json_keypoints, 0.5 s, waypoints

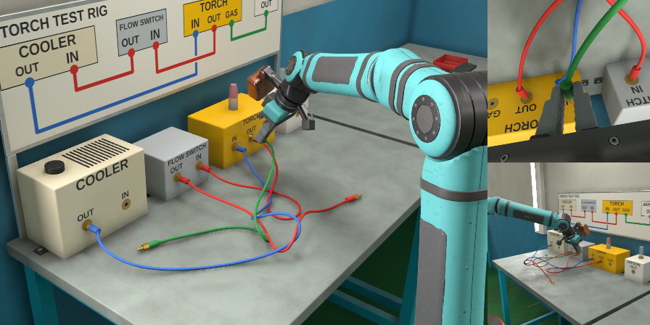R 517 -574 124, 49 -16 -86, 32 95 1, 13. Camera 220 771 750, 22 -86 -45, -97 -26 2
{"arm": {"points": [458.3, -554.6, 227.6, 511.3, -589.2, 124.3, 521.8, -558.4, 124.5]}}

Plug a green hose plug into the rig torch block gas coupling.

{"arm": {"points": [418.1, -699.2, 182.2, 470.9, -732.3, 79.2, 478.6, -713.9, 79.1]}}
